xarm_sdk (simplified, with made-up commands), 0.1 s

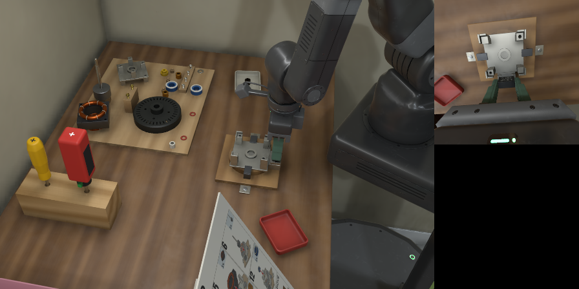R 260 187 859, 0 0 -100, 43 -90 0, 35. Camera -86 896 1633, 42 -58 -70, -81 -59 1
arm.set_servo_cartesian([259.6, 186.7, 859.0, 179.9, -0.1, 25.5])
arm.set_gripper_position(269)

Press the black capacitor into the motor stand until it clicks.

arm.set_servo_cartesian([259.9, 186.4, 855.7, 179.9, -0.1, 25.4])
arm.set_gripper_position(207)
